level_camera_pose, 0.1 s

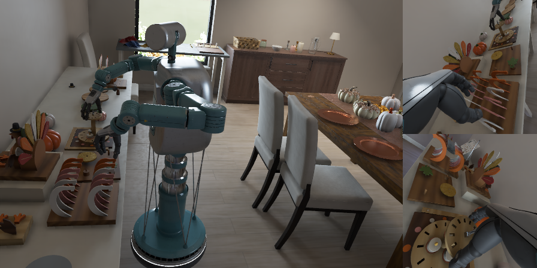R -527 751 1667, -2 100 3, -46 2 -89, 96, tips 15 -10 124, 24 102 125, 6 102 125. L -279 625 1053, 0 100 0, 91 0 -42, 42, tips 15 -18 124, 24 -76 126, 7 -75 125. Base. Camera 907, 5 43 90, 99 -11 0
R368688667498600503454502411096t500500500i500500500m500500500 L430656513500600500591500458042t500500500i500500500m500500500 B500500500

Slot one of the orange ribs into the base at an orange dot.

R368685667t500497499i500504499m500505500 L430656513500600500591500458043t500501500
